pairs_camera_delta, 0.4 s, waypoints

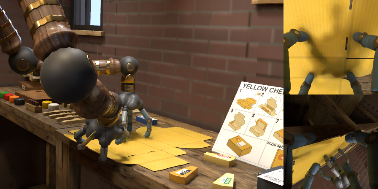R -146 167 1421, -17 48 86, -9 -88 47, 103, tips 0 -62 179, 60 0 179, 0 60 179, -60 0 179. L -64 162 1682, -3 99 16, -99 -5 11, 148, tips 0 82 179, 84 0 179, -2 -85 179, -81 1 179. Base. Camera 452, 4 -99 -16

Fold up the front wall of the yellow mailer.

R: position x=+30 y=-51 z=+20 rotation rx=-3.8 ry=-6.6 rz=-2.0 grip=-15 thumb thumb_x=+0 thumb_y=+4 thumb_z=-1 index index_x=+0 index_y=+0 index_z=+0 middle middle_x=+0 middle_y=+0 middle_z=+0 ring ring_x=+0 ring_y=+0 ring_z=+0 | L: position x=-1 y=+16 z=+1 rotation rx=+0.1 ry=+0.0 rz=+0.4 grip=-2 thumb thumb_x=+0 thumb_y=+0 thumb_z=+0 index index_x=-2 index_y=-3 index_z=+2 middle middle_x=+1 middle_y=+2 middle_z=+0 ring ring_x=-7 ring_y=-6 ring_z=+1 | base forward=+0 left=+0 turn_left=+0.0
